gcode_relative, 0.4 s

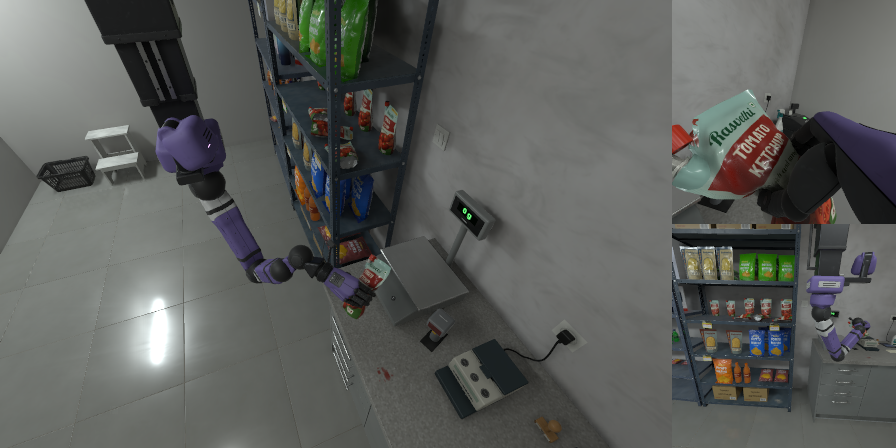R 485 388 308, 23 64 -74, 86 22 45, 41, tips 18 11 123, 20 68 123, 4 65 124, -13 68 120, -29 61 108. Base. Camera 900 130 1101, -66 25 -71, 36 93 0

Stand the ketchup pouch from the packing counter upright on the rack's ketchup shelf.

G91 G1 X-33.4 Y9.1 Z51.9 A14.3 B4.7 C-3.2 S25.4
